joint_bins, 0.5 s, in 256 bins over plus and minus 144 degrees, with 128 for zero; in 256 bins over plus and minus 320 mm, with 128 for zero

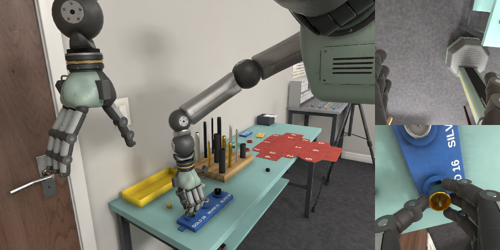R joints 66 -9 -111 50 -64 -5 -18, 485 65 24, -6 0 -100, -98 18 6, 24, tips 0 -19 144, 23 14 145, 0 22 147, -23 14 145. L joints 145 73 -142 121 -84 12 -138, 407 420 368, 0 0 -100, 0 -100 0, 126, tips 0 76 145, 23 -74 147, 0 -74 147, -23 -74 147. Torso joints 939. Base. Camera 3 647 524, 61 -75 -26, -78 -62 -4

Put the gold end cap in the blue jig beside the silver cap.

128 128 128 127 128 129 128 18 128 128 128 128 128 128 128 128 128 128 128 128 128 128 128 128 128 128 128 255 128 128 128 128 128 128 128 128 128 128 128 128 128 128 128 128
